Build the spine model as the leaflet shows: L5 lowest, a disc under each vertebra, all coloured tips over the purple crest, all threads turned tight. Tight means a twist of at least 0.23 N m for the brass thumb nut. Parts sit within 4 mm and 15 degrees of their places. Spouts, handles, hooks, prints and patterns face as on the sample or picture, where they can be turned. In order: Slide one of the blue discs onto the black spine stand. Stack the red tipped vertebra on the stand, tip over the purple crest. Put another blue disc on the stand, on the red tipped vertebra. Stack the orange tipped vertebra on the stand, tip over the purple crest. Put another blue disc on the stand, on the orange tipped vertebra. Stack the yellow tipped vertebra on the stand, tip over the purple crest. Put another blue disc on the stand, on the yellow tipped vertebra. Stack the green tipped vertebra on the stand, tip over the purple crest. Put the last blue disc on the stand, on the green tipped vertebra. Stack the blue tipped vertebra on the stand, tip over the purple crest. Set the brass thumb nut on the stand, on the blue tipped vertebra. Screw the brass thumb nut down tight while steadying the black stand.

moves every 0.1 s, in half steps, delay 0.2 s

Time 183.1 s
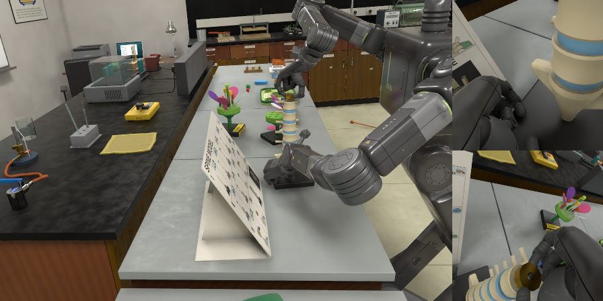C524 R547584543500600500427500568018t517523607i517569609m507545563r490543555l478542550e573520604 L539653532529586542582500443015t517474606i517432608m506457574r490460566l479461559e561593423

R501498501500398500500t499496500i499505499m500499507r500496504l501498505
R500498500500394500500t499499500m500498507r500499505l500499504
R500498500499392501500m500500506r500499503l500500504e575550580 Lt499502502
R500498497499398501500m500500504r500501504l501499504
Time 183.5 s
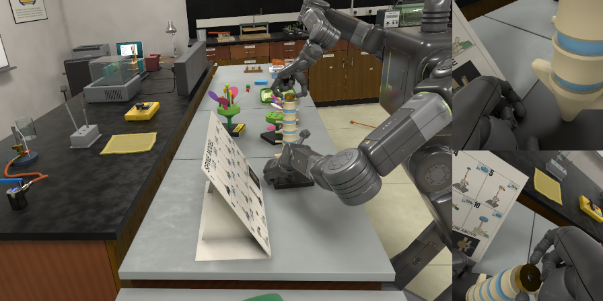C524 R547584543501600501400501509026t516518607i516574608m507544568r490541559l478540554e585528621 L539653532529586542582500443015t517474606i517432608m506457574r490460566l479461559e561593423

R500498497499402501500m500500503r500500504
R500498497497406500500l501499503 Lt499501501
R500498497499408499500r500500502 Li500501500
R500498497500410500500m500500501
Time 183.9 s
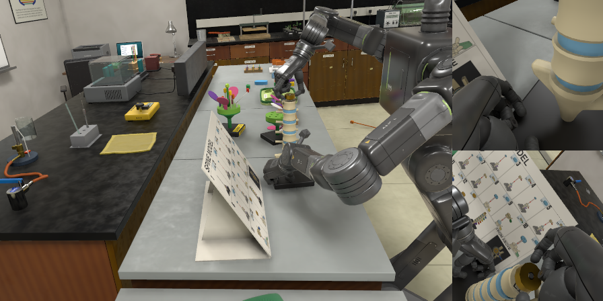C524 R546584543500600501419500441025t516519607i516575608m507543573r490541564l479539558e595536631 L539653532529586541582500443015t517474607i517431608m506457574r490460566l479461559e561593423

R499498496499406501500r500499501e473548492
R500498497499402501500r500499501
R502500496500396500500
R503498494500398500500
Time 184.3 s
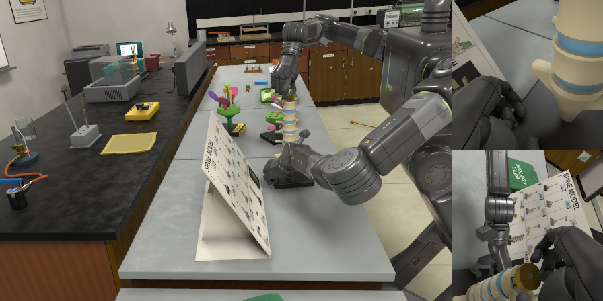C524 R546584543500600500471500404025t516519607i516575608m507543574r490540565l479539559e591544631 L539653532529586541582500443015t517474607i517432608m506457574r490460566l479461559e561593423

R503498494500414500500
R503498497500438500500
R503498500500466500500 Li500499500
R503498500
